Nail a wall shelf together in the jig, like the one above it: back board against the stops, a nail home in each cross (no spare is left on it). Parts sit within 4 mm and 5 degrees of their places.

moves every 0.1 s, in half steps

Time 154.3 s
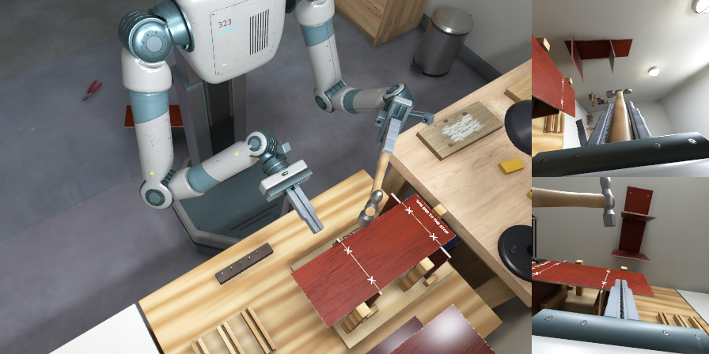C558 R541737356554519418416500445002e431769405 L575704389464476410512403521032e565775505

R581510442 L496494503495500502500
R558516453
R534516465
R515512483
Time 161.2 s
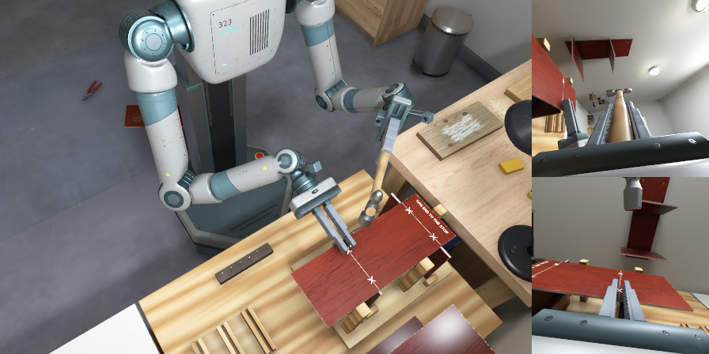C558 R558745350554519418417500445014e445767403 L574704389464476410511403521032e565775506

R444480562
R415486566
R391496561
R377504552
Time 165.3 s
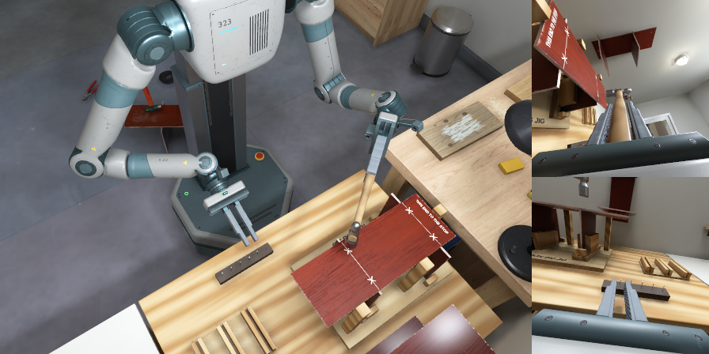C558 R498787370552527419416500445018e378762425 L572722390464492407495401510032e565776516

L510594498528500489500e523490516
L503560499512500497500e501498516
L491390514463500513500e474506467
L495456506493498505500e498500486
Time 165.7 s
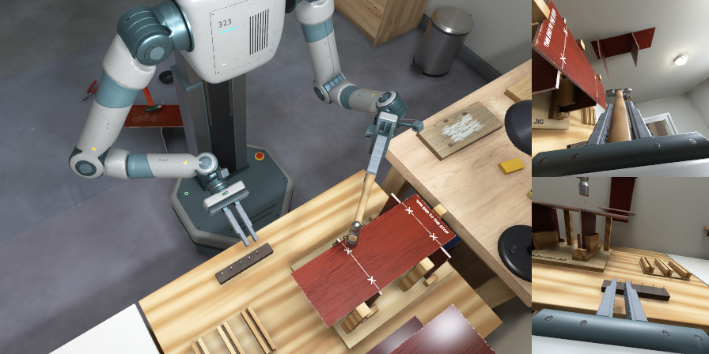C558 R498787370552527419416500445018e378762426 L572727389463495407494400507032e565776516

L510598498530500488500e525490517
L505560498514500498500e506498516
L494390513463500513500e472504466
L496454505493498505500e496500485
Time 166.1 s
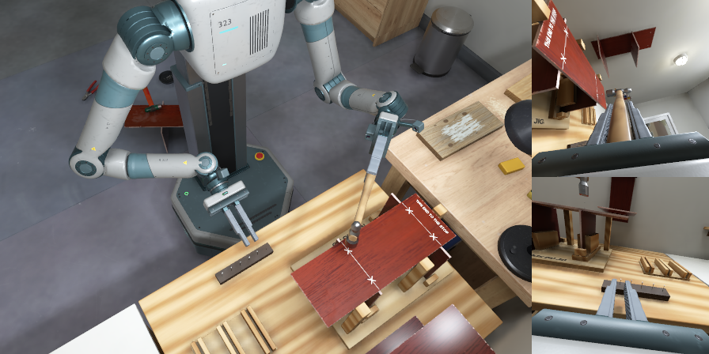C558 R498787370552527419416500445018e378762425 L572721390463492407495401511032e565776516

L508596497530498488500e521490517
L504560500514500498500e505498518
L490364515455500516500e468508460
L482300518446498521500e466508437
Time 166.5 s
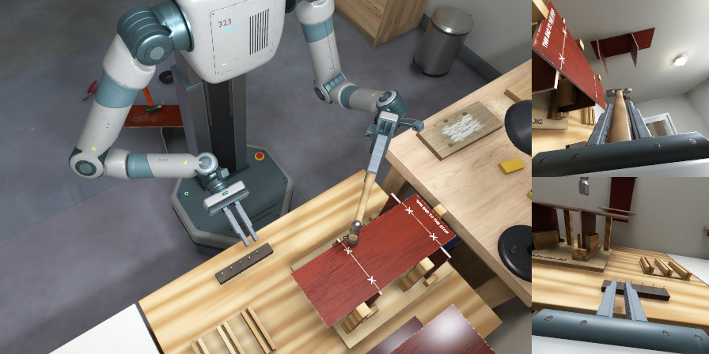C558 R498787370552527419416500445018e378761426 L571719390463489408496401513032e565776515

L484340515454498513500e474504448
L494444508480500508500e481502480
Le490500493
hold
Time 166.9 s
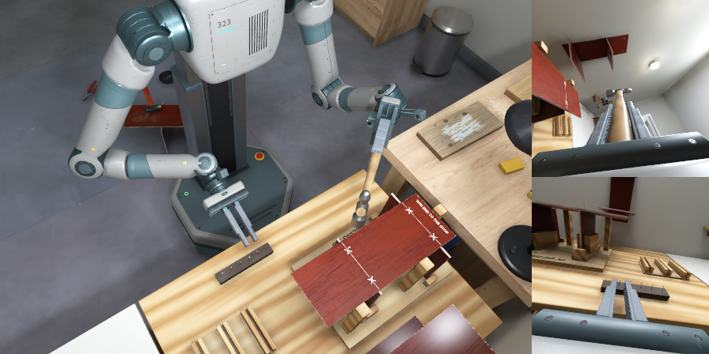C558 R498787369552527419416500445018e378761426 L570707391464477410500403525032e563776509

hold
L496500503
L496504505493500501500
L495508506
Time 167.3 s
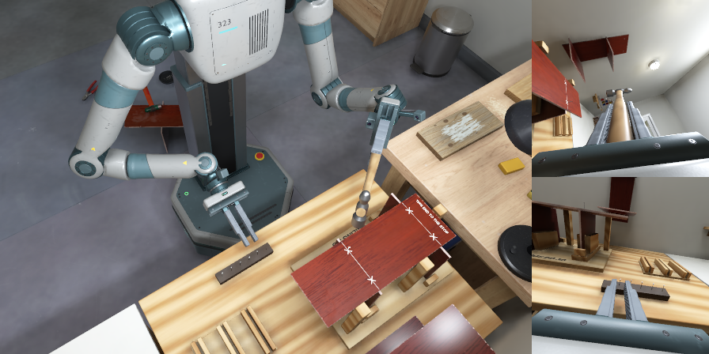C558 R498787369552527419416500445018e378761426 L570708391464476410500403525032e562776510

L498534504501500498500
L515660492540500486500e523496549
L527756484572500475500e547488563
L513612495529500490500e519496529
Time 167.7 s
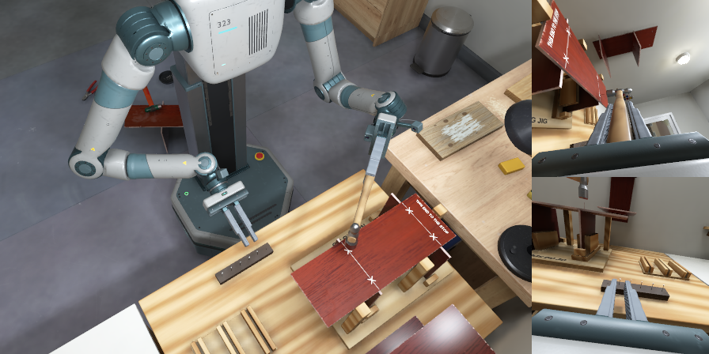C558 R498787369552527419416500445018e378762426 L572733389463501407491400503033e566776517

L489400513465500512500e473506474
L494462504496498505500e497500488
L511594496530500488500e529488514
L504558500512500497500e503496512
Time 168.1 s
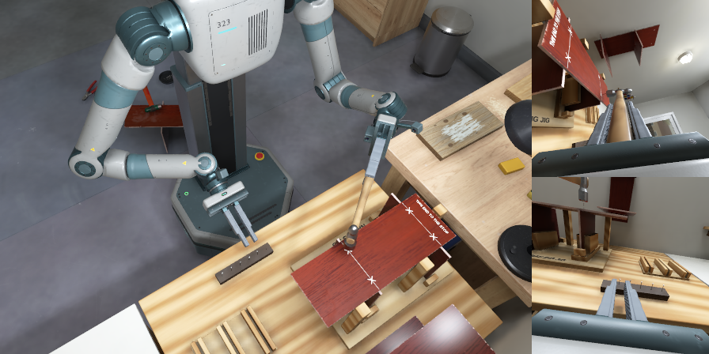C558 R498787369552527419416500445018e378761426 L572733389462500407491400503033e566776517

L490390515463500513500e470508470
L496460505496498503500e500500487
L512596494531500486500e531490515
L505560498512500497500e506498516
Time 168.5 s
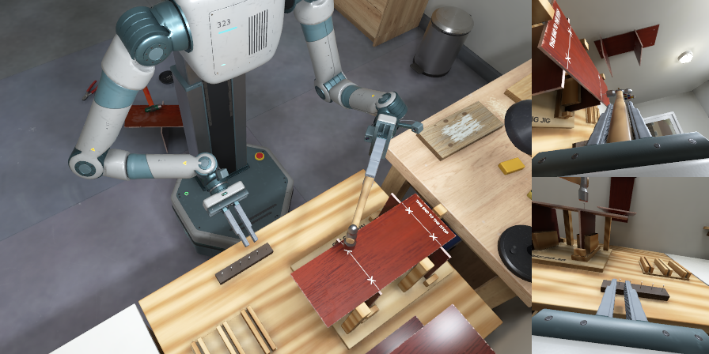C558 R498787369552527419416500445018e378761425 L572733389462501407490401503033e566776517

L490390515462500515500e469508472
L495460506496498505500e496500489
L512596497532500489500e528488516
L505560498514500498500e506498516
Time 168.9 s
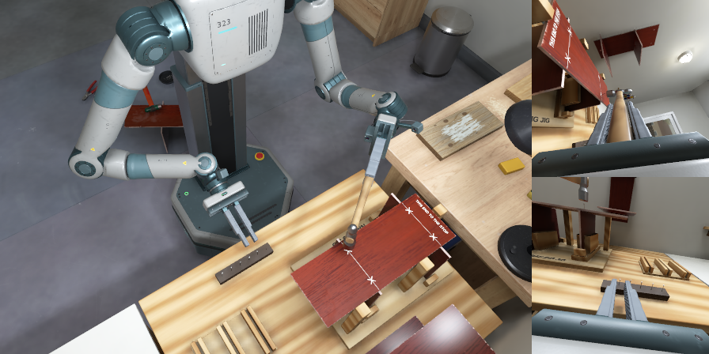C558 R498787369552527419416500445018e378761426 L572733389462501407491400502033e566776517

L491392514463500513500e469508472
L496460505494496504500e496502489
L513594495530498488500e526490515
L504560500512500497500e503498517
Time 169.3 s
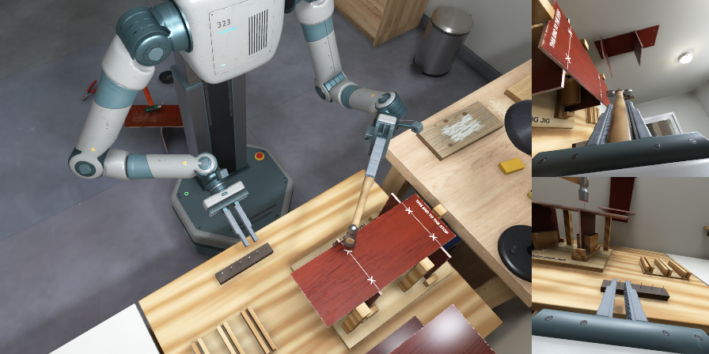C558 R498787369552527419416500445018e378761426 L572733389463502407491400502033e566776517

L490390515462500515500e469508472
L495460506493498505500e494502488
L513596495528500489500e526490515
L505562498512500497500e504498515
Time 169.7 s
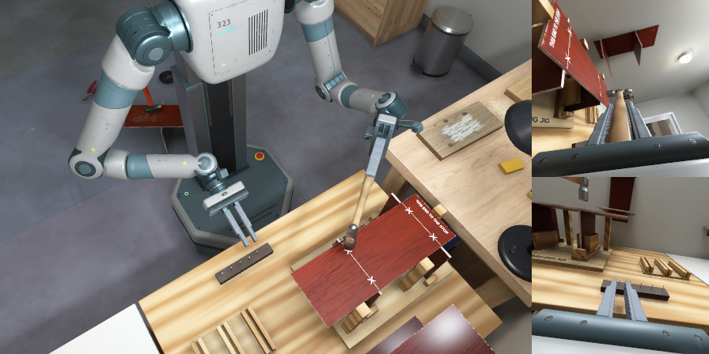C558 R498787369552527419416500445018e378762425 L572733389463501407491400502033e566776517

L491392514464500514500e469506472
L495458506493498505500e494502488
L511594496529500490500e524490514
L504560500512500497500e504498515
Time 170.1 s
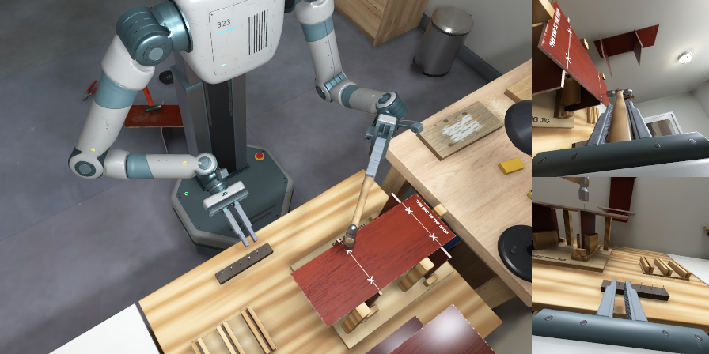C558 R498787369552527419416500445018e378761426 L572733389462501407491400502033e567776517

L491390514464500514500e469508472
L495458506494498504500e494502488
L511596496530500488500e526490515
L505562498512500497500e505498518
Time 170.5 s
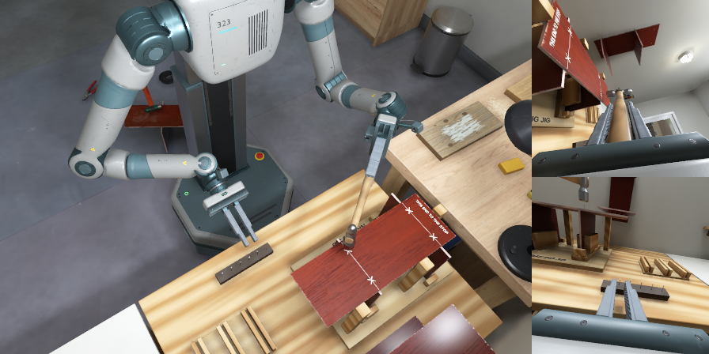C558 R498787369552527419416500445018e378761426 L572733389462502407490400502033e567776517

L489364514454500518500e464510465
L478302518446496521500e459510442
L481338515453498515500e468506451
Le478504481
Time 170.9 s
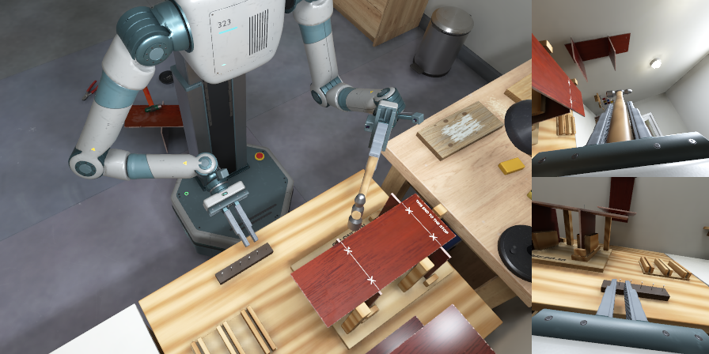C558 R498787369552527419416500445018e378761426 L569710391464476410499403526032e562777512

Le490502493
L502492505e492500494
Le492500494
hold
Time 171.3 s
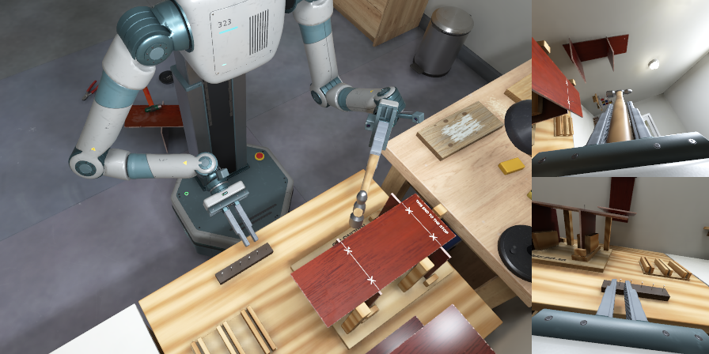C558 R498787369552527419416500445018e378761426 L570709391464476410500403526032e562777512

hold
L501500503
L505528498504500500500e499500506
L519658487543500485500e529492541
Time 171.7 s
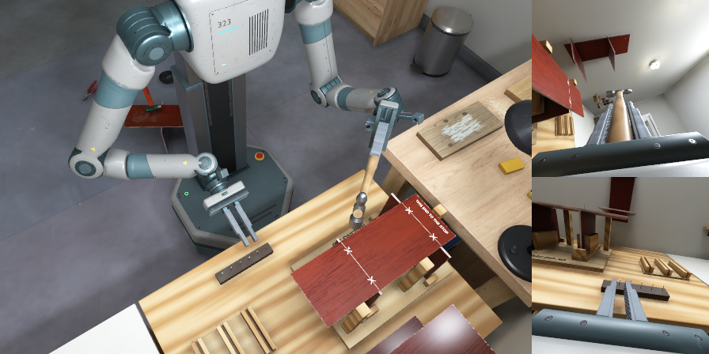C558 R498787369552527419416500445018e378761426 L570712391464478409499403524032e562777512

L529756481572500475500e550486557
L514614494529500490500e519494529
L491402514467502513500e473506474
L493462505496498505500e499500488
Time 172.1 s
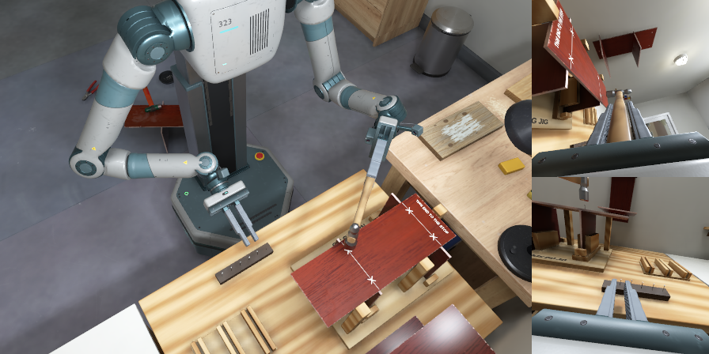C558 R498787370552527419416500445018e378761426 L572725389463491408495401511032e565776518

L509594495531500486500e531490515
L504558500512500497500e506498516
L490388515462500515500e469508472
L495460506496498503500e499500488
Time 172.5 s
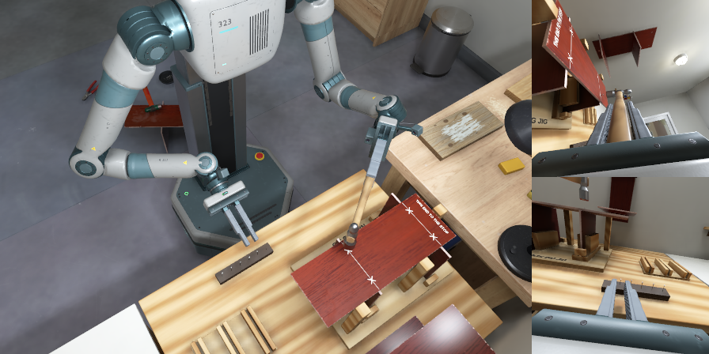C558 R498787370552527419416500445018e378762426 L572725390463491408495401512032e565776518

L511596496531500486500e529490514
L507560499513500495500e506498514
L491390514464500516500e469508472
L496460505496496505500e496500489
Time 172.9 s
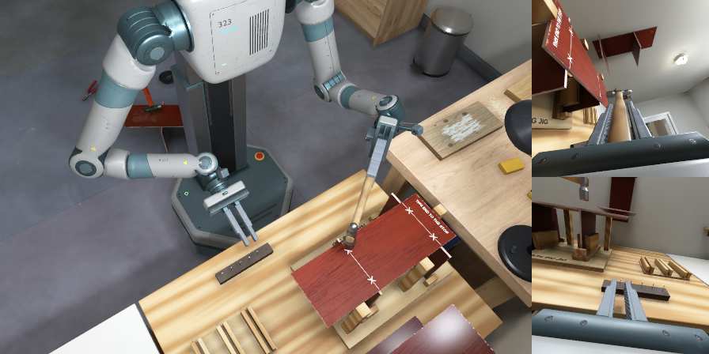C558 R498787369552527419416500445018e378762425 L572725390463491408495401511032e565776518

L511596496530498488500e528488516
L504560500512500497500e506498516
L490392515462500515500e469508472
L495460506496498505500e497500488
